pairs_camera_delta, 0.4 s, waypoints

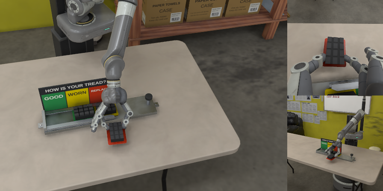R -127 132 1543, 2 98 18, -98 5 -19, 50, tips 0 -39 176, 30 98 175, 0 35 178, -30 99 175. Base. Camera 1301, 5 -68 -73

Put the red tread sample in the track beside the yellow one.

position x=+9 y=-18 z=-1 rotation rx=-0.6 ry=+10.6 rz=+11.3 grip=-14 thumb thumb_x=+0 thumb_y=+20 thumb_z=-5 index index_x=+0 index_y=-3 index_z=+1 middle middle_x=+0 middle_y=-29 middle_z=-9 ring ring_x=+0 ring_y=-5 ring_z=+1 | base forward=+0 left=+0 turn_left=+0.0
